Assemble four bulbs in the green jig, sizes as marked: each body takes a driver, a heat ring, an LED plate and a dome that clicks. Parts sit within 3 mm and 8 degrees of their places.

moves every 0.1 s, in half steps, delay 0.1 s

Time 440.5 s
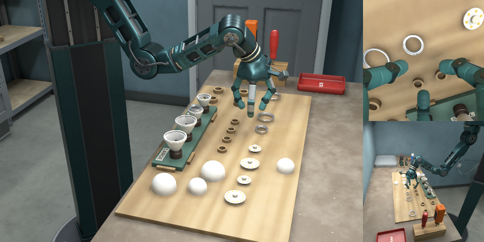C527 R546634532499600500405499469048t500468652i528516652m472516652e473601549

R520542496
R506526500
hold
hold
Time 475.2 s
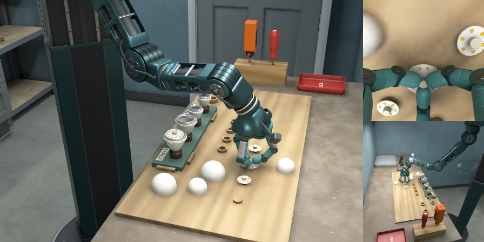C527 R537650487500600500400500504009t500487636i511506636m489506637e470596531

hold
R500498500
R500492500
R497474503
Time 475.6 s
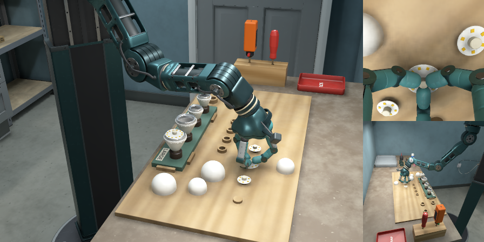C527 R537650487500600500400500504009t500487636i511506636m489506636e470596531

R492454506
R475438518
R459432530
R442440542
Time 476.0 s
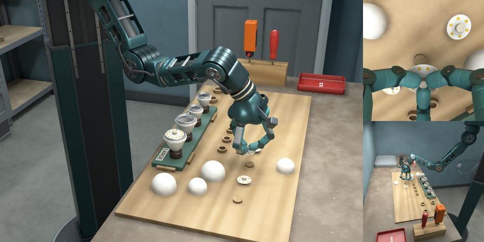C527 R534639490500600499400500504009t500487636i511506636m489506636e469598533

R433452549
R427464555
R426472557
R423480557
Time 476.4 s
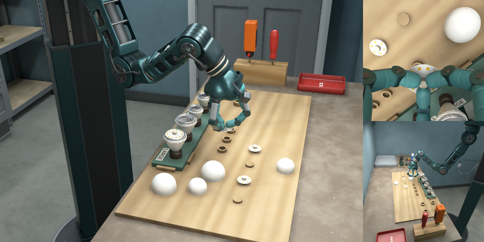C527 R517629502501600499400501504009t500487636i511506636m489506636e458606541

R423486557
R429492554
R437498548
R450506536
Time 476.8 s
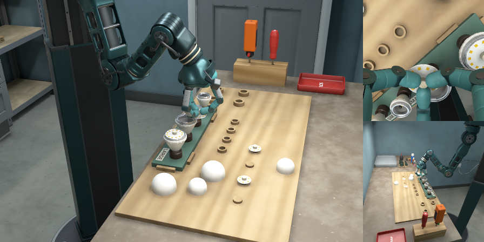C527 R504626512501600499400501504009t500487636i511506636m489506636e449609548

R467510524
R483506512
hold
hold
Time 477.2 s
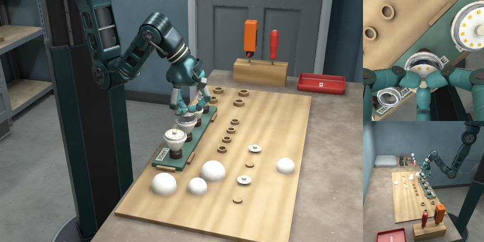C527 R497628517500600499400500504009t500487636i511506636m489506636e443611554

hold
R500512500
R499524499
R499522499
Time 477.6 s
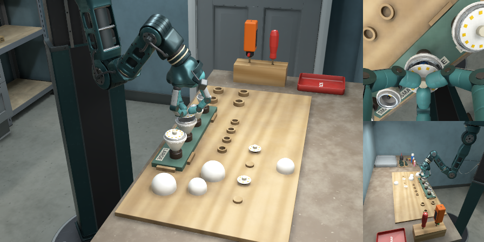C527 R497629517500600500400500504009t500487636i511506636m489506636e443611554

R500514500t500501500i499499499m502498498
R500508500t500501500i499500500m501499500
Rt500499500i501500500m499500500
Rt500498500i501501500m499501500
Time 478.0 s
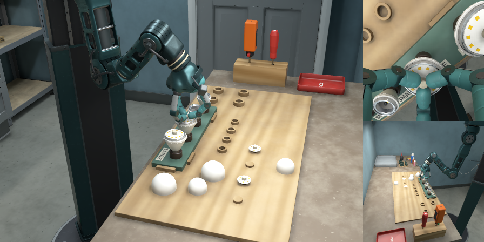C527 R497632517500600500400500504010t500487636i511507636m488507637e441612556

Rt500498500i502501500m498501500
Rt500497500i503501500m497502500
Rt500496500i504502500m496502500
hold
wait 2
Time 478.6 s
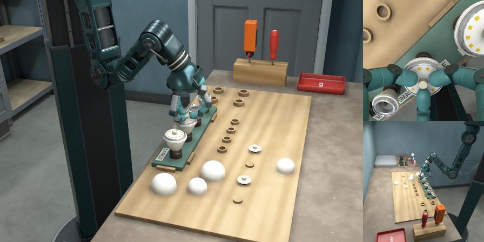C527 R497632517500600500400500504018t500482636i515509636m485509636e441612556

hold
hold
R501484499
R505470494
R519468474500502500500
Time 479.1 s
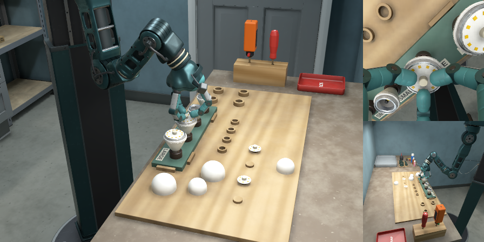C527 R498629516500600499400500504020t500482636i516509636m484509636e443611554

R535478453500506500500
R548488433500508500500
R555496423500508500500
R558502420500508500500
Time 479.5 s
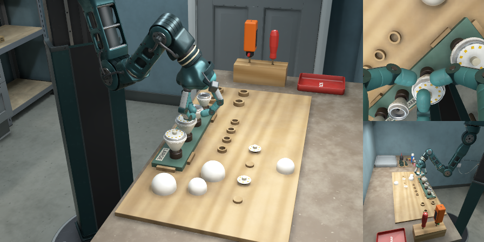C527 R506626505500600500400500508020t500482636i516509636m484509636e450609546

R559508418500506500500
R559516418499506499500i501500500
R558522420499506499500
R555530423499504499500
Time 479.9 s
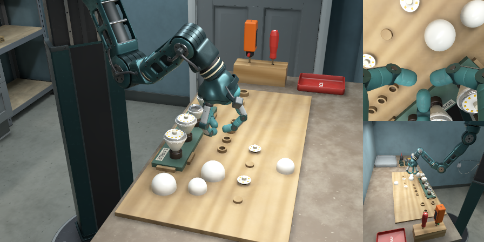C527 R518628488499600501401499513020t500482636i516509636m484509636e461602534

R554538427497504497500
R547548437497504497500
R538554448
R523552467499502499500
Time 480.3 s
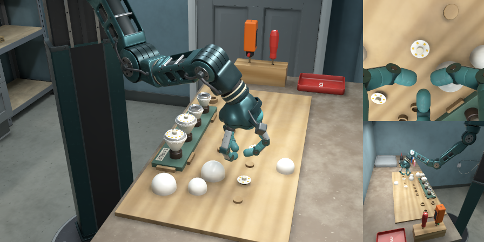C527 R529637473499600501401499516021t500481636i516509636m484509636e468594525

R511544483
R503526494
R500510500
hold
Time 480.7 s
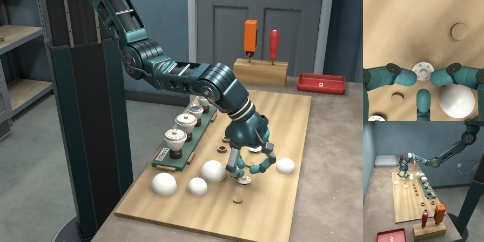C527 R532645470499600500401499517021t500482636i516509636m484509636e471591522

hold
R501514501
R500528500
R500528500
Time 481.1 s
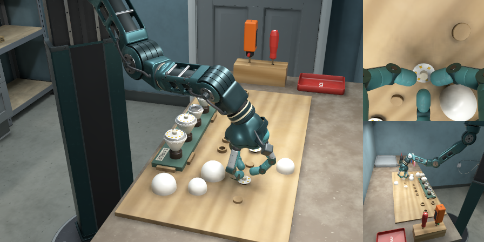C527 R532648470500600500401500517021t500481636i516509636m484509636e470591522

R500520500
R500510500
hold
hold
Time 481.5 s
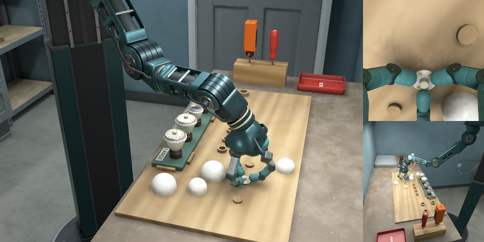C527 R532650470500600500401500517021t500482636i516509636m484509636e470591522

Rt500503500i498499500m502499500
Rt500505500i496498500m504498500
Rt500505500
Rt500504500i496498500m504498500
Rt500504500i496498500m504498500
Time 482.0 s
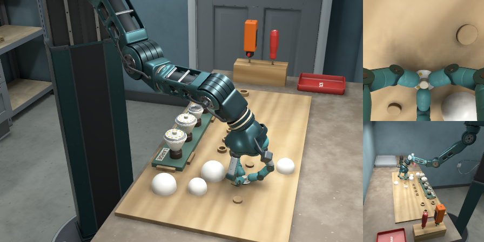C527 R532650470500600500401500517013t500486636i513508636m487508636e470591522

Rt500504500i496498500m504498500
Rt500500499i499499499m501499499
Rt500501498i498499497m503499497
hold
Ri498499498m502499498
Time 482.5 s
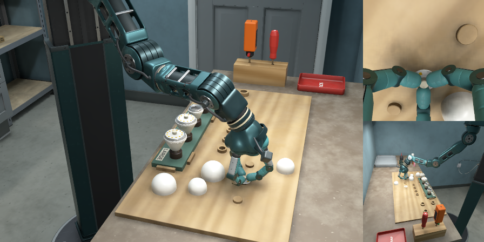C527 R532650470500600500401500517009t500488636i511507637m489506637e470591522

R500498500
R499492501
R498470509500498500500
R494448519500494500500
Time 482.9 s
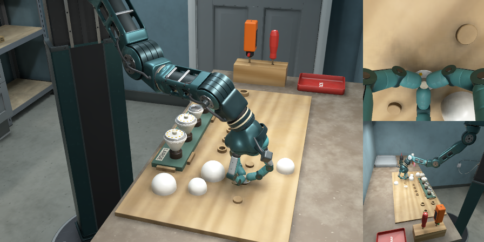C527 R532650470500600500401500517009t500488636i511507636m489506636e470591522

R483436545500490500500
R473436570500488500500
R467448589501484501500
R463460596501482501500
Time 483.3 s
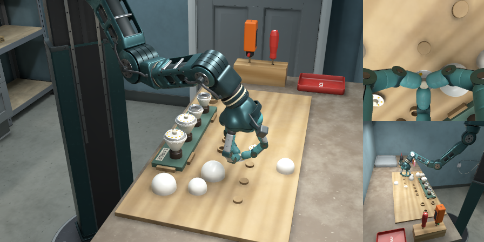C527 R528637479500600499401500510009t500488636i511507636m489506636e467596528

R460472599501480501500
R460478602501478501500
R459484604503476503500
R460488605503476503500
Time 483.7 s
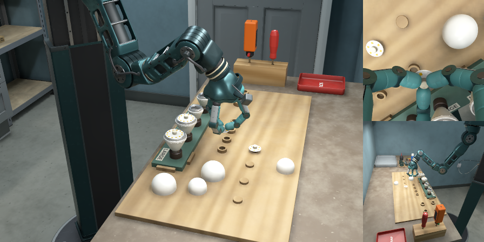C527 R520630500501600499400501496009t500488636i511507636m489506636e459604539

R460492605501474501500
R462496603501472501500
R463500599501470501500
R465504591501472501500
